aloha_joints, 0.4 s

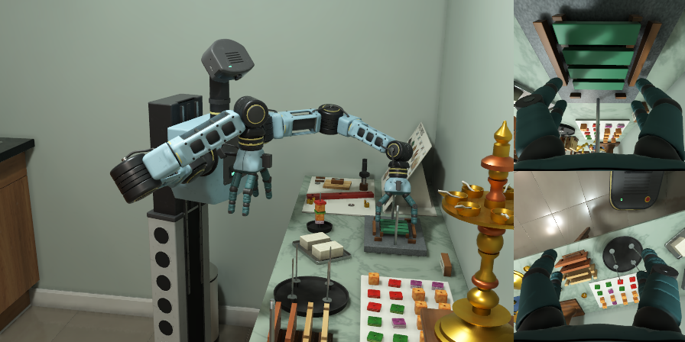R joints 135 84 -99 125 -64 115 137, 320 -327 295, 0 0 -100, 0 100 0, 112, tips 19 -66 131, 19 66 131, -19 66 131, -19 -66 131. L joints 96 54 -107 82 -68 65 37, 554 257 80, 9 -34 -94, 96 26 0, 100, tips 19 58 131, 19 -58 131, -19 -58 131, -19 58 131. Torso joints 649. Base. Camera 917 -1532 776, -42 86 -29, 90 43 0
[1.672, 0.942, -1.871, 1.434, -1.194, 1.133, 0.647, 0.89, 0.019, 0.058, 0.131, 0.019, -0.058, 0.131, -0.019, -0.058, 0.131, -0.019, 0.058, 0.131, 2.350, 1.465, -1.731, 2.184, -1.122, 2.014, 2.385, 1.00, 0.019, -0.066, 0.131, 0.019, 0.066, 0.131, -0.019, 0.066, 0.131, -0.019, -0.066, 0.131, 0.649, 0.000, 0.000, 0.000]

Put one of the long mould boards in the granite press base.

[1.852, 0.877, -1.920, 1.518, -1.218, 1.215, 0.942, 0.58, 0.019, 0.038, 0.131, 0.019, -0.041, 0.131, -0.019, -0.041, 0.131, -0.019, 0.041, 0.131, 2.351, 1.464, -1.730, 2.181, -1.120, 2.016, 2.385, 1.00, 0.019, -0.066, 0.131, 0.019, 0.066, 0.131, -0.019, 0.066, 0.131, -0.019, -0.066, 0.131, 0.648, 0.000, 0.000, 0.000]
